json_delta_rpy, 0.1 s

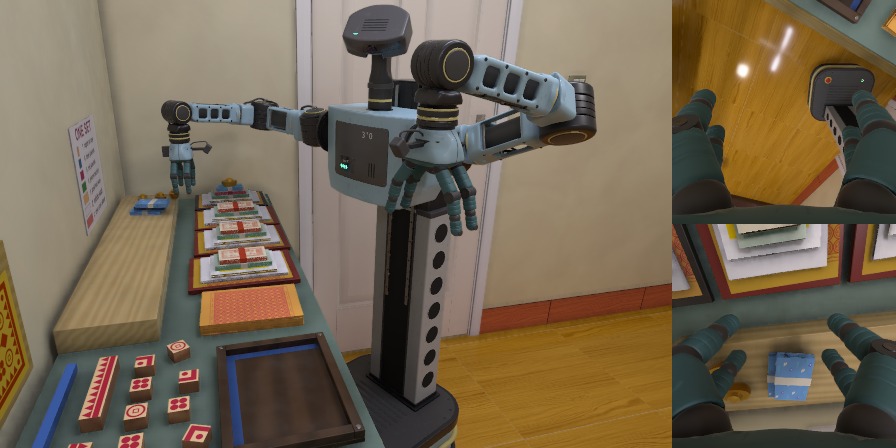R 383 -495 79, -1 1 -100, 52 85 1, 74, tips 19 -45 131, 19 45 131, -19 45 131, -19 -45 131. L 367 434 236, 0 0 -100, 0 -100 0, 112, tips 19 66 131, 19 -66 131, -19 -66 131, -19 66 131. Base. Camera 933 882 472, -60 -72 -34, -77 64 1

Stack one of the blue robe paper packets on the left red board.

{"right": {"position": {"x": 18.7, "y": -8.6, "z": -2.7}, "rotation": {"roll": 0.0, "pitch": -0.2, "yaw": -1.0}}}
